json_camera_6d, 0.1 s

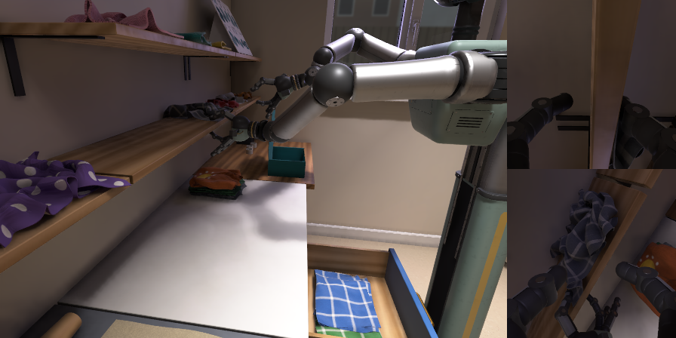R 15 -298 1209, -93 25 26, 36 64 68, 45, tips 0 -32 145, 23 102 129, 0 30 146, -23 100 131. L -149 -160 1105, -94 -13 31, 4 -96 -27, 35, tips 0 28 145, 23 -103 129, 0 -25 147, -23 -103 129. Base. Camera 1268, 2 -95 -32
{"right": {"position": [0.015, -0.298, 1.209], "rotation": [-0.006, -0.731, 0.683, 0.360, 0.635, 0.683], "gripper": 0.045, "thumb": [0.000, -0.032, 0.145], "index": [0.023, 0.102, 0.129], "middle": [0.000, 0.030, 0.146], "ring": [-0.023, 0.100, 0.131]}, "left": {"position": [-0.149, -0.160, 1.105], "rotation": [-0.334, 0.239, -0.912, 0.045, -0.962, -0.268], "gripper": 0.035, "thumb": [0.000, 0.028, 0.145], "index": [0.023, -0.103, 0.129], "middle": [0.000, -0.025, 0.147], "ring": [-0.023, -0.103, 0.129]}, "base": [0.000, 0.000, 0.000]}

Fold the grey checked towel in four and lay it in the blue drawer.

{"right": {"position": [0.014, -0.298, 1.209], "rotation": [-0.006, -0.731, 0.683, 0.361, 0.635, 0.683], "gripper": 0.044, "thumb": [0.000, -0.032, 0.145], "index": [0.023, 0.102, 0.129], "middle": [0.000, 0.030, 0.146], "ring": [-0.023, 0.104, 0.128]}, "left": {"position": [-0.140, -0.153, 1.098], "rotation": [-0.334, 0.235, -0.913, 0.042, -0.964, -0.264], "gripper": 0.020, "thumb": [0.000, 0.018, 0.142], "index": [0.023, -0.103, 0.129], "middle": [0.000, -0.024, 0.146], "ring": [-0.023, -0.103, 0.129]}, "base": [0.000, 0.000, 0.000]}
